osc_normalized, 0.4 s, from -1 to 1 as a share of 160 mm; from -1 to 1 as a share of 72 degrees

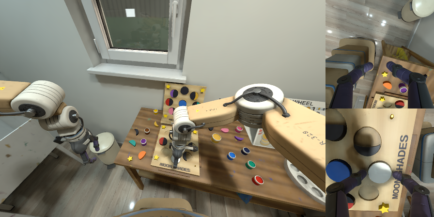R 341 -66 31, 0 0 -100, -98 19 0, 53, tips 0 -35 146, 0 34 147. L 308 301 146, 0 0 -100, 99 13 0, 27, tips 0 22 146, 0 -21 147. Base. Camera 101 3 621, 72 1 -69, 1 -100 0

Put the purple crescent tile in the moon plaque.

[0.002, -0.001, 0.104, 0.000, 0.000, 0.000, 0.15, 0.000, 0.000, 0.000, 0.000, 0.000, 0.000, 0.000, 0.000, 0.000, 0.000, 0.000, 0.000, 0.57, 0.000, 0.000, 0.000, 0.000, 0.000, 0.000, 0.000, 0.000, 0.000]
